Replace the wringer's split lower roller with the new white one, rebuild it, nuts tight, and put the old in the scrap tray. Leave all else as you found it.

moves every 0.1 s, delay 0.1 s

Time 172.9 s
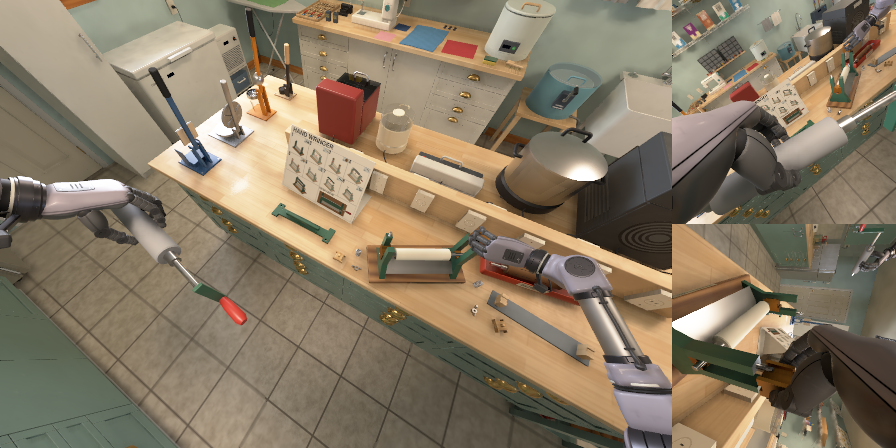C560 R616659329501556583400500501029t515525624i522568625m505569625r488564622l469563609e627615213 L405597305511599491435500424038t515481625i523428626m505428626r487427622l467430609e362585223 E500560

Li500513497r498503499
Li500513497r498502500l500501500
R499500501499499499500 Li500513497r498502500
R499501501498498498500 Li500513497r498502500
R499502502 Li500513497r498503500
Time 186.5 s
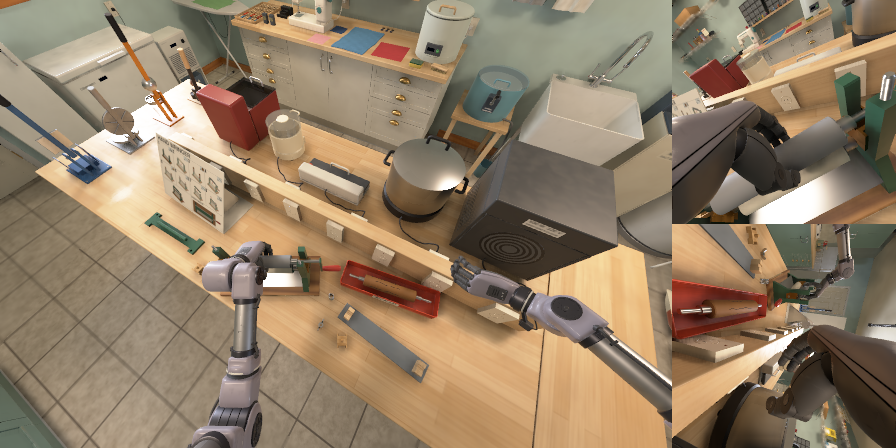C560 R596665309500557582400500500047t515516624i523577625m505578626r486578621l465578610e635593203 L438680322513599503500503400038t515481625i523428626m505428626r487427622l467430609e444652219 E500560

L500504500i500513497r498502500l499502500
Li500513498r498502500l499502500
Li500513498r498503499l499502500
Li500513497r498503499l499501500
Lt502476494i500512497r498503499l499501500
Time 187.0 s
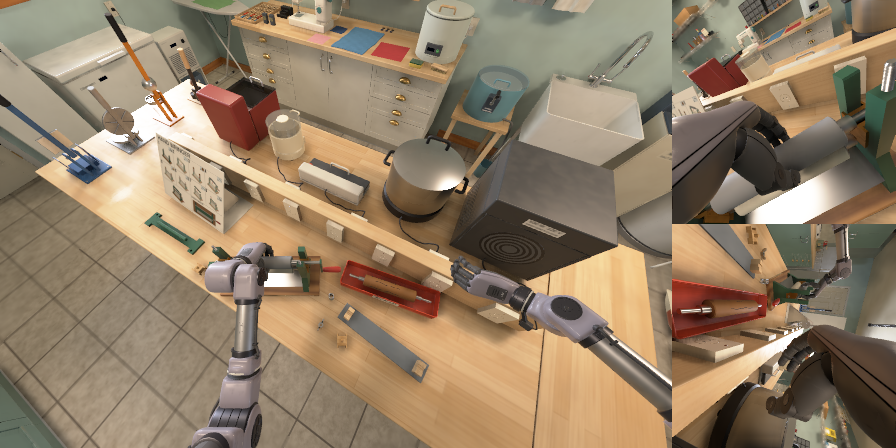C560 R596665309500557582400500500047t515516624i523577625m505578626r486578621l465578610e635593203 L438682322513599503500503400038t515481625i523428626m505428626r487427622l467430609e444652219 E500560

Lt502477495i500512497r498502500l499501500
Li500512498r498502500l499501500
L499498500i500512498r498502500l499501500
L499499500i500512498m500507498r498502500l499501500
Li501512497r498502500l499501500
Lt502478495i501511497r498502500l499501500
Lt502479495i501511497r498503499l499501500
L500501500t502481496i500510498m500506498r499502499l499501500
Lt501491498i500505499m500503499r499501500l499501500
Lt499500500i500500501m500499500r500499500l500499500
Lt500501500i500499500
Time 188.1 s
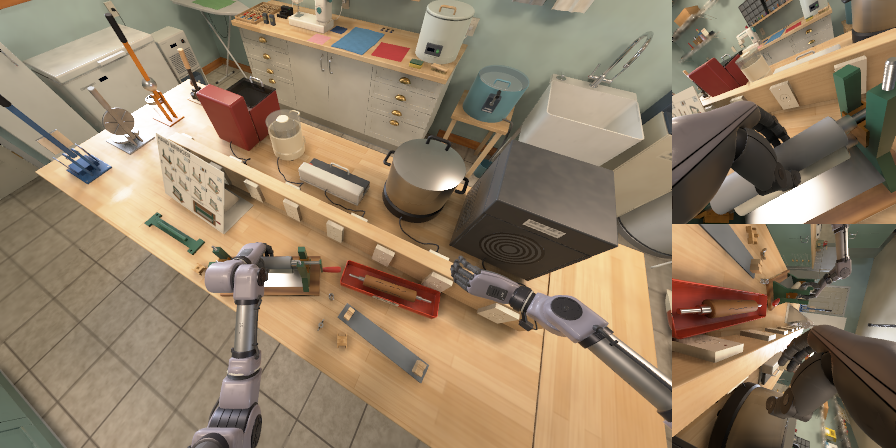C560 R596665309500557582400500500047t515516624i523577625m505578626r486578621l465578610e635593203 L438682322513599503500503400040t515482625i523427626m505427626r487427622l467429609e444653218 E500560

Li500499500m500499500r500499500
Lt500501500i500499500m500499500r500498500l500498500
Lt500501500i500498500m500498500r500497500l499497500
L500500500t500505500i501494500m500495500r499494500l499493500
Lt500506499i501492499m500492499r499492500l498491500
Lt500508499i501491499m500490499r499490500l498490500
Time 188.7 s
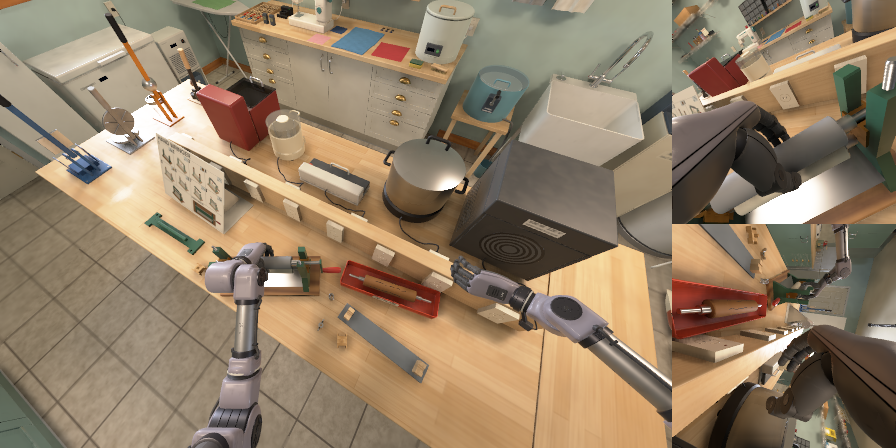C560 R596665309500557582400500500047t515516624i523577625m505578626r486578621l465578610e635593203 L438682322513599503500503400048t515486625i523422626m505423626r486422622l466424609e444653218 E500560

Lt500505500r499494500l499495500
hold
Lm500499500l500498500
hold
hold
L500494500l500499500
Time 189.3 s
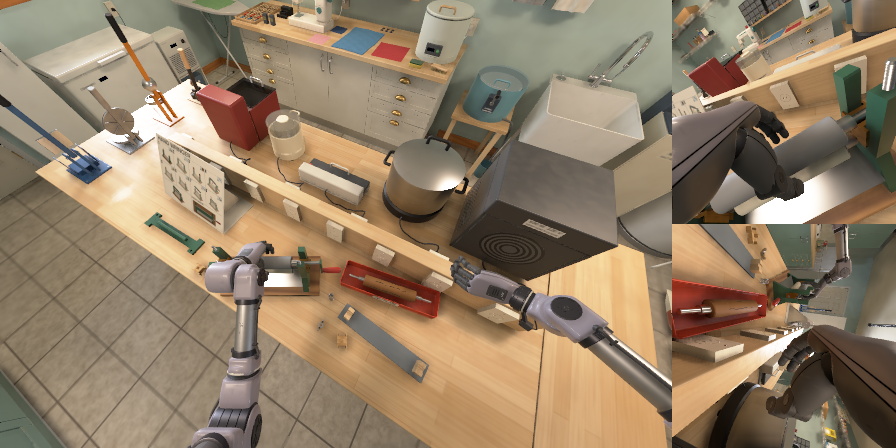C560 R596665309500557582400500500047t515516624i523577625m505578626r486578621l465578610e635593203 L438682322513599503500503400062t514492625i524415625m505414625r486415622l464415609e444653218 E500560

L500485500
L500474500
L500467500
L500463500
L500459500
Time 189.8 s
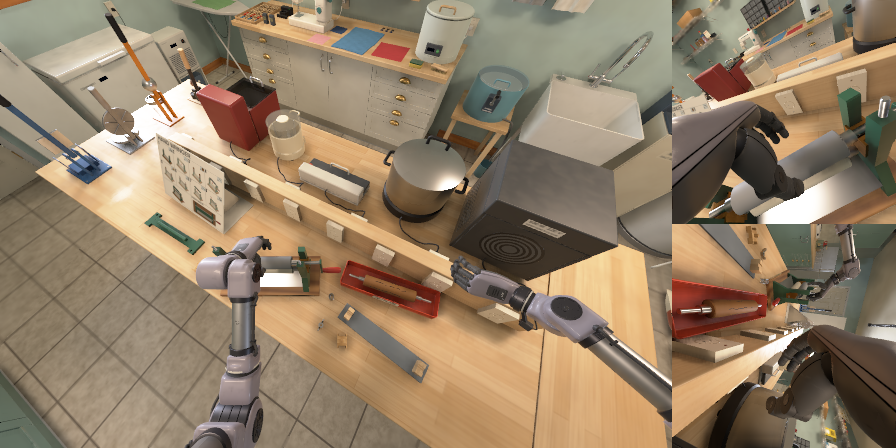C560 R596665309500557582400500500047t515516624i523577625m505578626r486578621l465578610e635593203 L438668321513599503500503400062t515492625i524415625m505414625r486415622l464414609e445652223 E500560

L500463501
L500472501
L500483500
hold
hold
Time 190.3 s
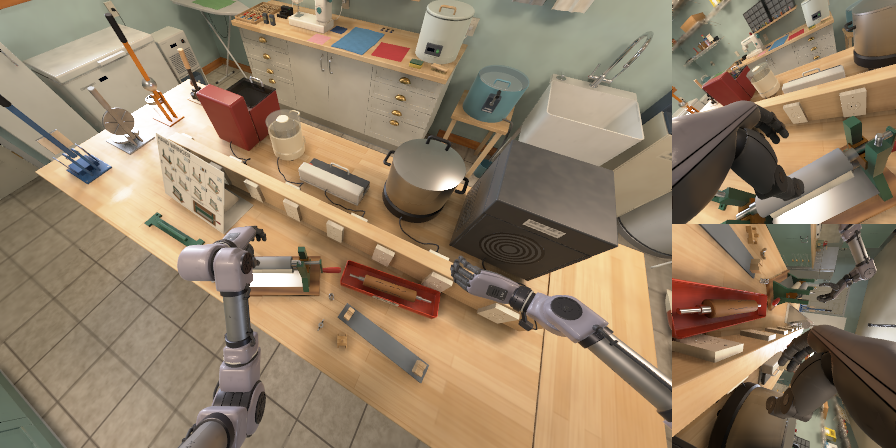C560 R596665309500557582400500500047t515516624i523577625m505578626r486578621l465578610e635593203 L438656322513599503500503400062t515492625i524415625m505414625r486415622l464414609e445650229 E500560

hold
hold
B498504500
B495513500
B490525500
B486536500
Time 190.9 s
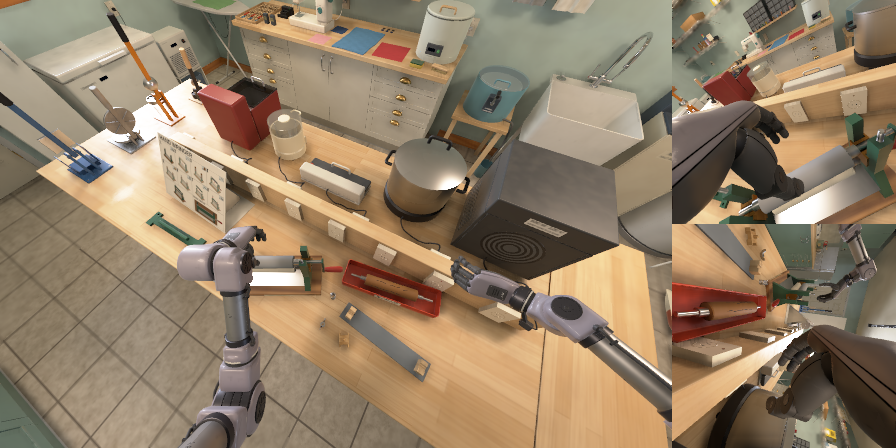C560 R596665304500557582400500500047t515516624i523577625m505578626r486578621l465578610e634595197 L438657317513599503500503400062t515492625i524415625m505414625r486415622l464414609e445651225 E500560

B482547500
B479554500
B477557501
B475561501
B475561500
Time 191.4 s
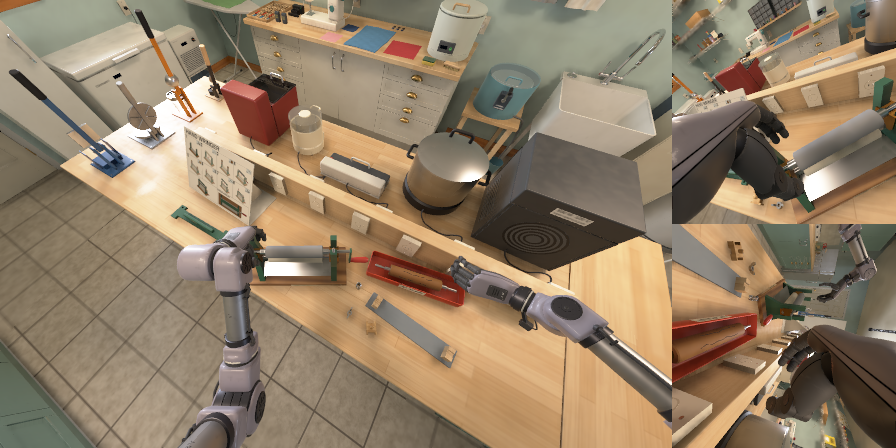C560 R595665303500557582400500500047t515516624i523577625m505578626r486578621l465578610e633594197 L436657315513599503500503400062t515492625i524415625m505414625r486415622l464414609e443651223 E500560

B477558500
B479552500
B482544500
B486535500
B490525500
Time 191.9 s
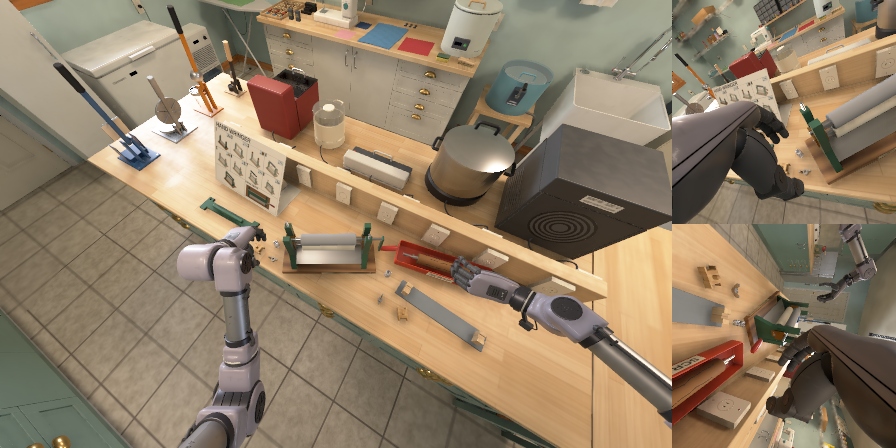C561 R599667304500557582400500499047t515516624i523577625m505578626r486578621l465578610e638596198 L441659316513599503501503400062t515492625i524415625m505414625r486415622l464414609e448653223 E500560

B495513500
hold
hold
hold
hold
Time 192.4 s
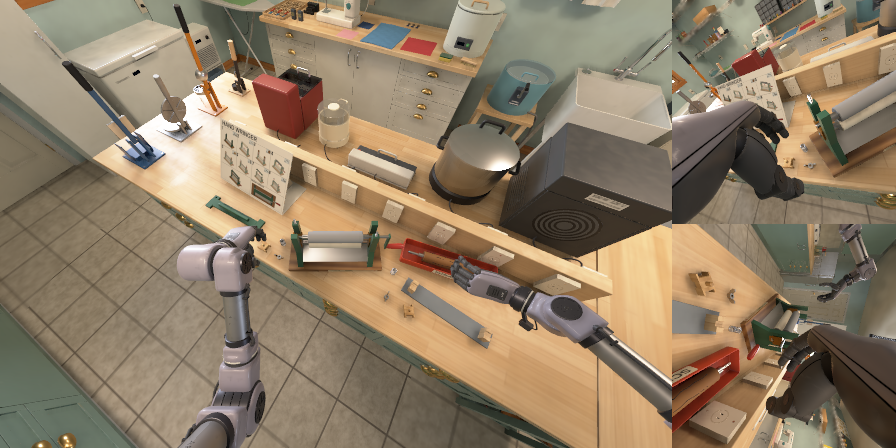C560 R601666306500557582400500500047t515516624i523577625m505578626r486578621l465578610e639595200 L443657319513599503500503400062t515492625i524415625m505414625r486415622l464414609e450652226 E500560

hold
R495507497496500500500 L497509505500502501500t500499500i500503500m500502500r500502500l501503500
R488515493492500500500 L494519511500505503500t500496500i499506500m500505500r500505500l501506500
R481524489488500500500 L490529517501508505500
R479529487484500500500 L488536522502510506500t500496500i500505500m500505500r500505500l501505500
R476534485481501500500 L486543525502512506500t500496500m500504500r500504500
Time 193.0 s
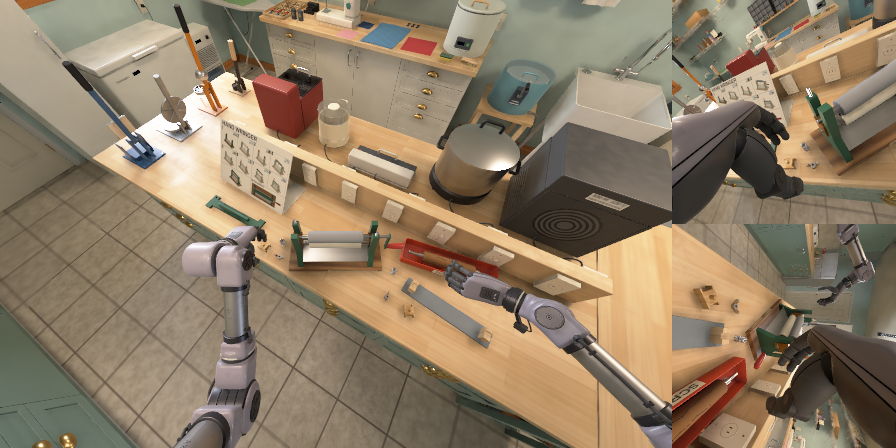C560 R595674303499567574400500499047t515516624i523577625m505578626r486578621l465578610e631613194 L440667325508600502491503400054t515489625i523420625m505419625r486419622l465420609e444652227 E500560

R475535484481501499500 L486544526502512507500t500496500
R474537484481501499500 L485545526502512507500t501500500m500500501
R474537484480500500500 L485545526502512507500t501495499i500504500m500501500
R473536484480500500500 L485545526502513507500t500499500i500501500
R473536485480500500500 L486545527502513507500t500496500i500501500
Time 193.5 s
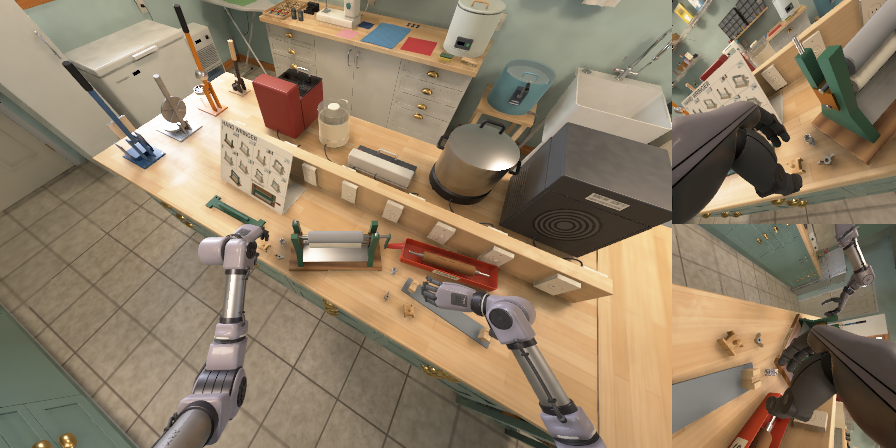C560 R582694293500589546400500499047t516516624i523577625m505578626r486578621l465578610e605640195 L431690338497600504469502405046t515484624i523424625m505422625r486422622l465422609e437648237 E500560

R475535486481500500500 L487541524502511507500t500501500i500498500
R477532487483500500500 L488538523502510506500
R483524489487500499500 L491529517502508505500t500501500
R488516493491500500500 L494520511501506504500
R494509496495500500500 L497511506
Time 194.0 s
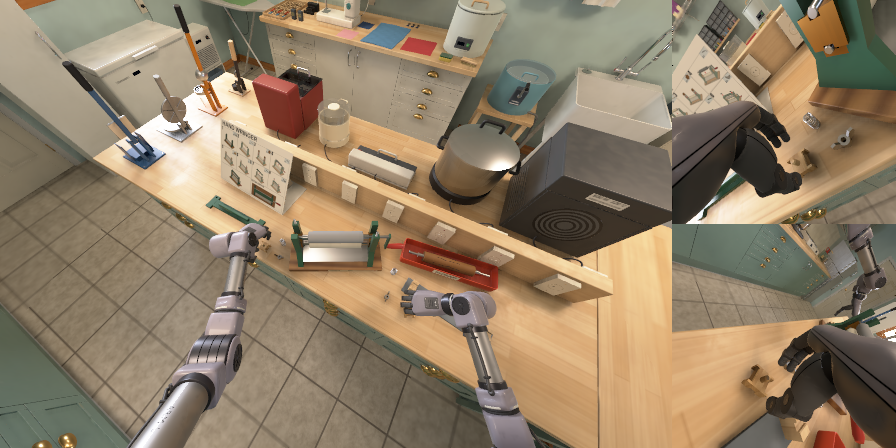C560 R570710285500598519400500499047t515516624i523577625m505578626r486578621l465578610e586650201 L425709349487599507452500412046t515484624i523423625m505422625r486422622l465422609e436640251 E500560

R498503499
hold
hold
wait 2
L501501500
hold
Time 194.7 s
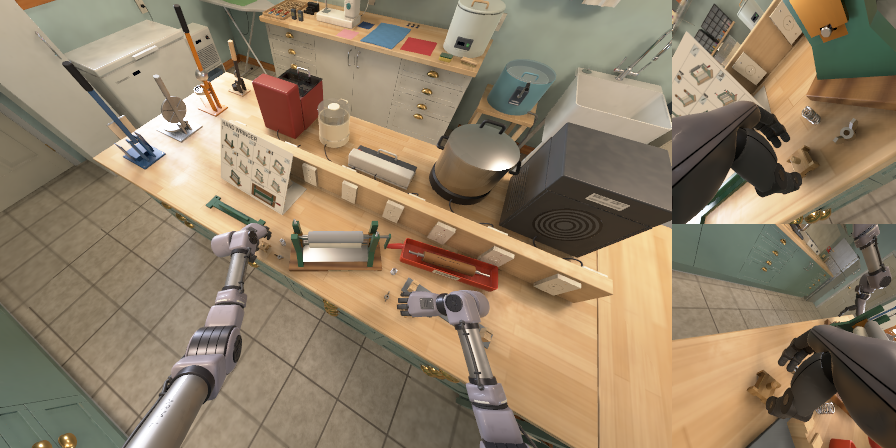C560 R569712284500599516400500499047t515516624i523577625m505578626r486578621l465578610e585650202 L424711351486599508451500413046t515484624i523423625m505422625r486422622l465422609e436639253 E500560

L501500501
hold
hold
hold
R501505499499502500500 L500507499500499500500
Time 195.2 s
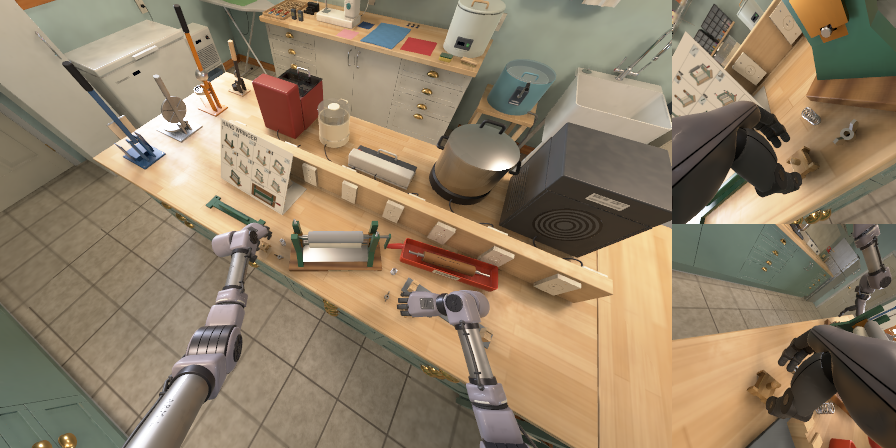C560 R569712284500599516400500499047t515516624i523577625m505578626r486578621l465578610e585650202 L425711351486599508451500413046t515484624i523423625m505422625r486422622l465422609e436639253 E500560

R502511499499504500500 L500513499500498500500
R501516499 L500516499
R500516499 L500514500
R499514500 L500513500
R500511500 L500510499
